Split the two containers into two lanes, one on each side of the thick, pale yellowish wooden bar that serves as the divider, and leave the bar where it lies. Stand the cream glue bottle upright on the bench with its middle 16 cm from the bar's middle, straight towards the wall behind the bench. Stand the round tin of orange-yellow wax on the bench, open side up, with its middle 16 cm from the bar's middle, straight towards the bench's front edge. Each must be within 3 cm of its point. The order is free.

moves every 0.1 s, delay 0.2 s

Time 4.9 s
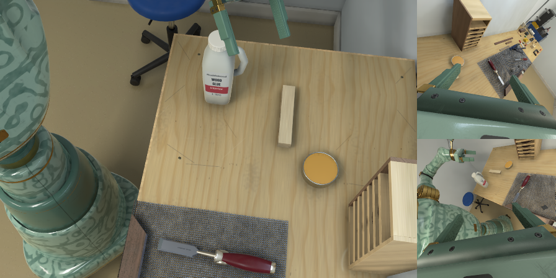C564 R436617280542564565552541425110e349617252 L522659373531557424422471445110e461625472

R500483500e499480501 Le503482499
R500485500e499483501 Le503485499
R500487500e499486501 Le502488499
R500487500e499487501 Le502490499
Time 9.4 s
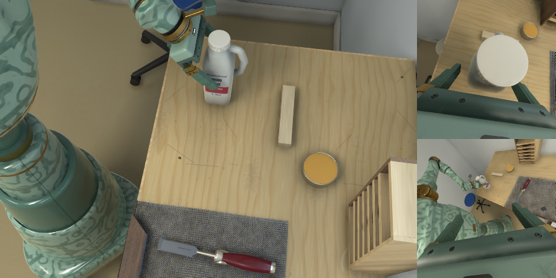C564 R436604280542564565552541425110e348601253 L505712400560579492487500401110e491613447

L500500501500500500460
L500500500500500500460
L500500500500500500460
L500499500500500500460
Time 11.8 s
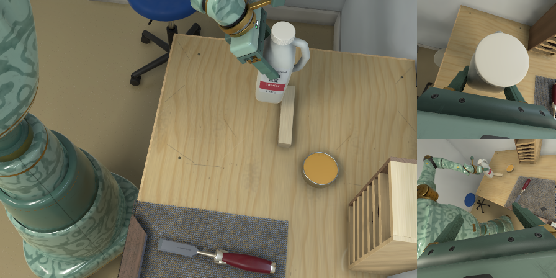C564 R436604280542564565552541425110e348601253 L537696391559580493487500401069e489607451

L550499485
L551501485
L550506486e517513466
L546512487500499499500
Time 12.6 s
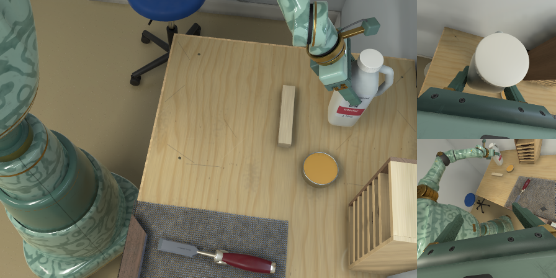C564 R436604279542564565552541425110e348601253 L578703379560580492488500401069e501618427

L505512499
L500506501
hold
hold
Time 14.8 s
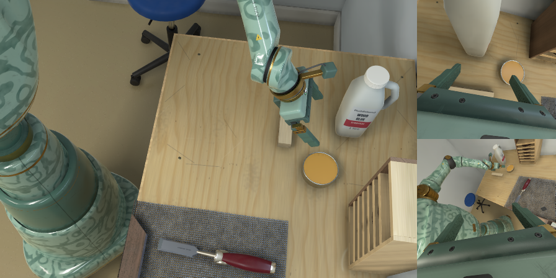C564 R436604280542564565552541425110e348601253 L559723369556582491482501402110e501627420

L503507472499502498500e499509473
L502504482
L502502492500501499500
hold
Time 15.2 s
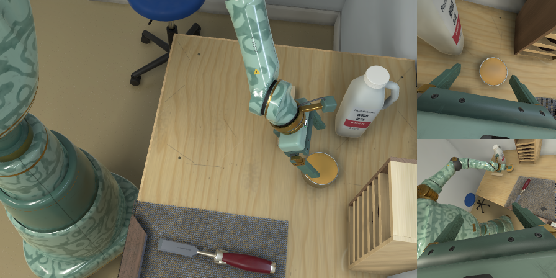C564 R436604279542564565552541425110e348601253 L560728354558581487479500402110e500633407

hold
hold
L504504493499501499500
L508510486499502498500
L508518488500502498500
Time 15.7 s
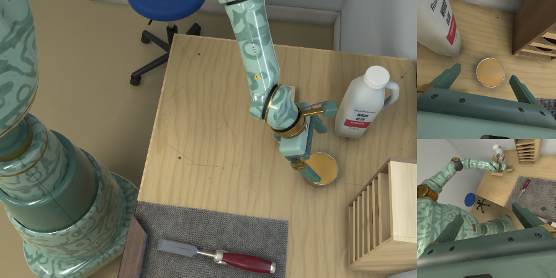C564 R436604280542564565552541425110e348601253 L560728353558580487478500402110e500634404

L505523494
L502519499500501499500
R499499501 L500513501
L499506501
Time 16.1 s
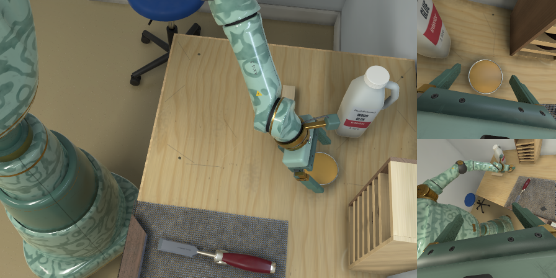C564 R436604279542564565552541425110e348601253 L564735348559579485476500403110e497641395

hold
hold
L500499500500500500460
L500499500500500500460
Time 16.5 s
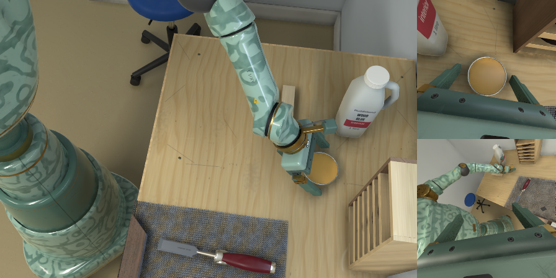C564 R436604280542564565552541425110e348600253 L563739348560579485475501403110e495644393

L500500500500500500460
L500500500500500500460
L499499500500500500490
L500494500500500500490
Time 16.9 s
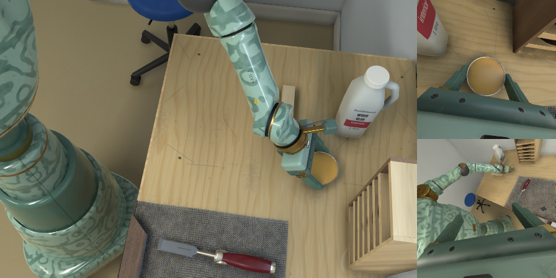C564 R436604279542564565552541425110e348600253 L564739348560579485475501403079e495644393

L500487500500500500490
L500478501
L499475501
L500483500
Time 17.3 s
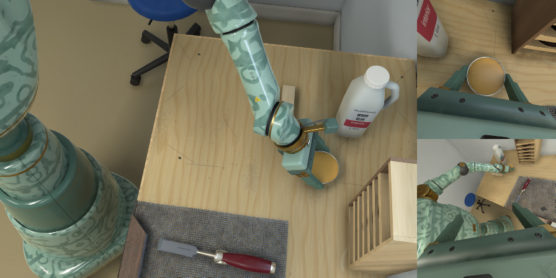C564 R436604279542564565552541425110e348601253 L564736348560579485475501403079e496642395

L500493500
hold
hold
L491494506
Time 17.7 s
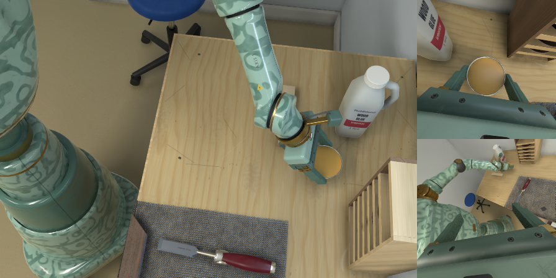C564 R436604280542564565552541425110e348601253 L563730348560579485475501403079e499637399

L482488514
L471486523
L463487528499499500500
L458490532
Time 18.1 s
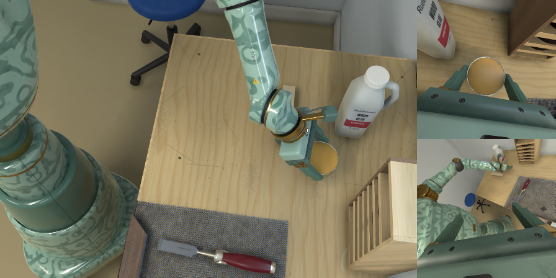C564 R436604279542564565552541425110e348601253 L560727351560579485475501403079e500635405

L456494532500499500500
L457497532
L456498532500499500500
L456499533500498500500
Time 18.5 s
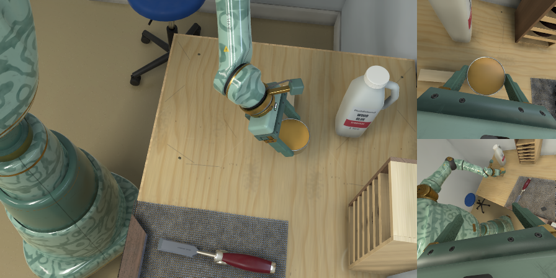C564 R436604280542564565552541425110e348601253 L543723363560579485476500403079e500629421

L456501533
L457507532
L459514530500499501500e496503507
L465523525
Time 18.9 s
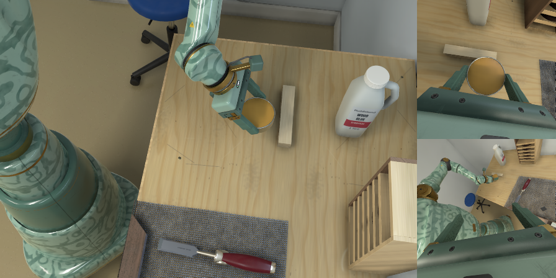C564 R436604279542564565552541425110e348601253 L525723376561578486478500403079e497626432

L473529519
L482527513501499500500
L488521509
L494512504
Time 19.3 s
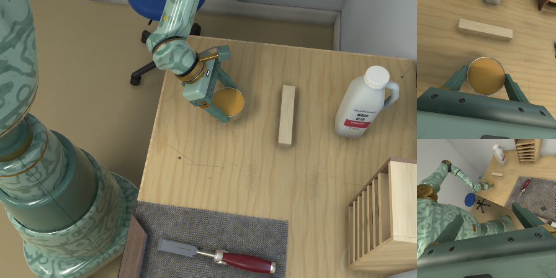C564 R436604279542564565552541425110e348601253 L510732387560579487478500402079e495630433

L497506501
L499502500
hold
hold
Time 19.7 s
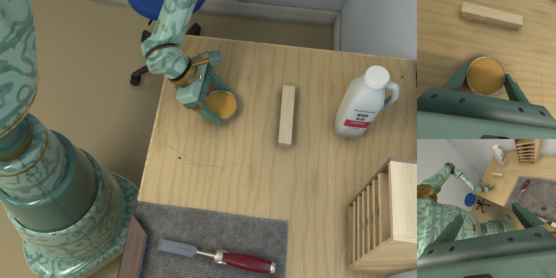C564 R436604280542564565552541425110e348601253 L507739389560579487479500402079e494635431

L500499500500500500531
hold
hold
L500500501
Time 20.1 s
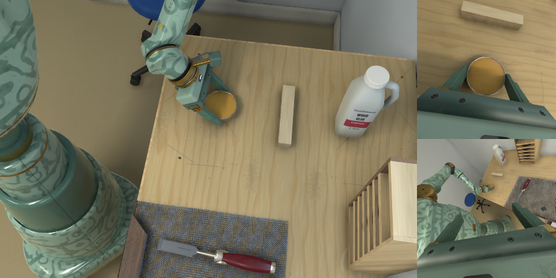C564 R436604280542564565552541425110e348601253 L507739389560579487479500402096e494635431

L499499501
L495491502
L490481502
L483470504
L479462505
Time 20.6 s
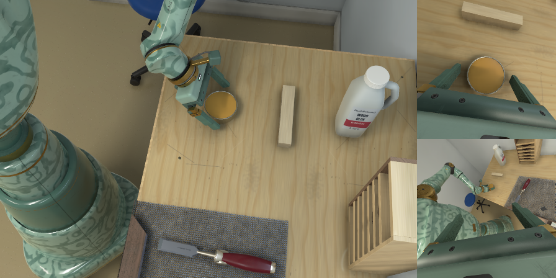C564 R436604279542564565552541425110e348601253 L507737389560579487479500402110e494634432

L478460505
L479462504
L484471503
L489480502
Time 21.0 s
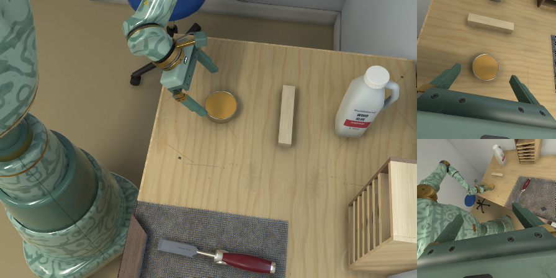C564 R436604279542564565552541425110e348601253 L498723391560579488479500402110e494626438

L495490502
hold
L500499500
hold
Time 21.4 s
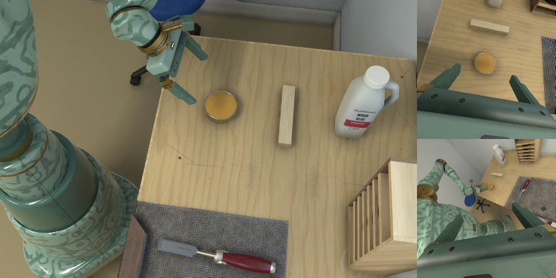C564 R436604279542564565552541425110e348601253 L493714392560579488479500402110e493622441

hold
hold
hold
hold
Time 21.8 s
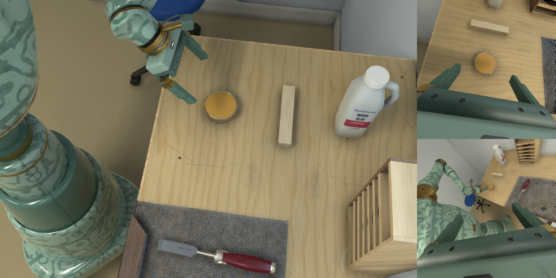C564 R436604279542564565552541425110e348601253 L493714392560579488479500402110e493622442

hold
hold
hold
hold
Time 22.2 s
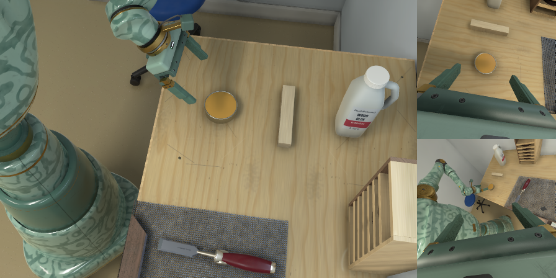C564 R436604279542564565552541425110e348601253 L493714392560579488479500402110e493622442

done
